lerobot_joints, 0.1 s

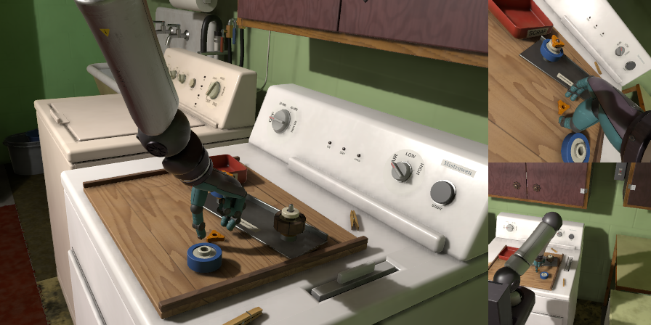R joints 23 61 29 103 28 -17 -59, 584 48 40, 0 0 -100, 97 24 0, 44, tips 15 16 125, 24 75 126, 6 75 126, -10 42 57, -22 41 52. Torso joints 891. Base. Camera 276 -601 445, 45 81 -36, 88 -47 4
{"j1.pos": 23.1, "j2.pos": 60.7, "j3.pos": 29.5, "j4.pos": 103.3, "j5.pos": 28.5, "j6.pos": -17.1, "j7.pos": -59.3, "grip.pos": 45, "thumb_x.pos": 15.5, "thumb_y.pos": 16.5, "thumb_z.pos": 124.6, "index_x.pos": 23.7, "index_y.pos": 75.2, "index_z.pos": 125.7, "middle_x.pos": 6.3, "middle_y.pos": 75.1, "middle_z.pos": 125.7, "ring_x.pos": -10.3, "ring_y.pos": 42.2, "ring_z.pos": 57.1, "little_x.pos": -22.2, "little_y.pos": 40.5, "little_z.pos": 51.9, "t1.pos": 891.1, "forward.pos": 0.0, "left.pos": 0.0, "turn_left.pos": 0.0}

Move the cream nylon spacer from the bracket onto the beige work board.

{"j1.pos": 19.7, "j2.pos": 54.4, "j3.pos": 24.3, "j4.pos": 100.1, "j5.pos": 33.5, "j6.pos": -8.4, "j7.pos": -59.6, "grip.pos": 46, "thumb_x.pos": 15.5, "thumb_y.pos": 16.8, "thumb_z.pos": 124.5, "index_x.pos": 23.7, "index_y.pos": 76.2, "index_z.pos": 125.7, "middle_x.pos": 6.3, "middle_y.pos": 76.0, "middle_z.pos": 125.7, "ring_x.pos": -10.3, "ring_y.pos": 41.0, "ring_z.pos": 62.4, "little_x.pos": -21.1, "little_y.pos": 39.5, "little_z.pos": 55.9, "t1.pos": 891.1, "forward.pos": -0.1, "left.pos": -0.1, "turn_left.pos": 0.0}
